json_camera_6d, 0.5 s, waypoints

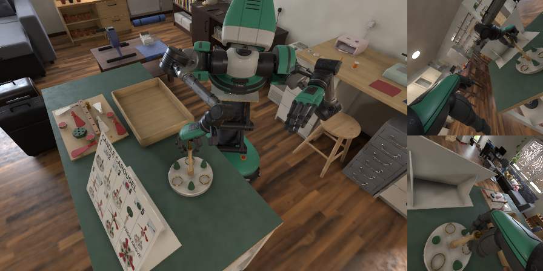R -52 57 815, -3 67 74, -99 -12 7, 21, tips 15 29 124, 24 64 125, 6 64 125, -10 39 63, -21 39 58. L 318 -40 755, -11 91 39, 69 -21 69, 96, tips 15 12 123, 21 -106 124, 4 -106 125, -13 -107 122, -28 -104 102. Base. Camera 834, 2 -67 -74
{"right": {"position": [-0.052, 0.057, 0.815], "rotation": [-0.138, 0.729, -0.670, -0.990, -0.123, 0.069], "gripper": 0.021, "thumb": [0.015, 0.029, 0.124], "index": [0.024, 0.064, 0.125], "middle": [0.006, 0.064, 0.125], "ring": [-0.010, 0.039, 0.063], "little": [-0.021, 0.039, 0.058]}, "left": {"position": [0.318, -0.040, 0.755], "rotation": [-0.712, -0.343, 0.612, 0.694, -0.212, 0.688], "gripper": 0.096, "thumb": [0.015, 0.012, 0.123], "index": [0.021, -0.106, 0.124], "middle": [0.004, -0.106, 0.125], "ring": [-0.013, -0.107, 0.122], "little": [-0.028, -0.104, 0.102]}, "base": [0.000, 0.000, 0.000]}

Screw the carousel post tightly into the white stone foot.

{"right": {"position": [-0.052, 0.055, 0.816], "rotation": [0.745, 0.514, -0.425, -0.666, 0.542, -0.512], "gripper": 0.021, "thumb": [0.015, 0.029, 0.124], "index": [0.024, 0.064, 0.125], "middle": [0.006, 0.064, 0.125], "ring": [-0.010, 0.040, 0.065], "little": [-0.021, 0.039, 0.059]}, "left": {"position": [0.318, -0.042, 0.755], "rotation": [-0.712, -0.342, 0.613, 0.694, -0.211, 0.689], "gripper": 0.096, "thumb": [0.015, 0.012, 0.123], "index": [0.021, -0.106, 0.124], "middle": [0.004, -0.106, 0.125], "ring": [-0.013, -0.107, 0.122], "little": [-0.028, -0.104, 0.102]}, "base": [0.000, 0.000, 0.000]}
